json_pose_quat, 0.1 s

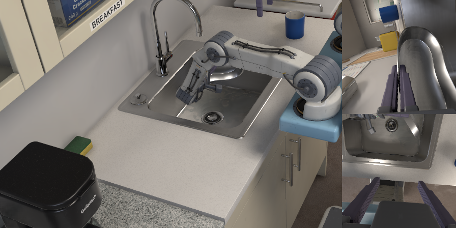R 564 -143 482, 0 0 -100, 0 -100 0, 80. L 772 -155 219, -2 -100 -4, 14 3 -99, 3. Camera -98 1462 1357, 46 -66 -60, -86 -48 -13
{"right": {"position": [0.564, -0.143, 0.482], "rotation": [0.000, 1.000, 0.000, 0.000], "gripper": 0.080}, "left": {"position": [0.772, -0.155, 0.219], "rotation": [0.040, 0.056, 0.718, -0.693], "gripper": 0.003}}

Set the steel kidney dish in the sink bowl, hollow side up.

{"left": {"position": [0.770, -0.153, 0.168], "rotation": [-0.080, -0.039, 0.823, -0.561], "gripper": 0.000}}
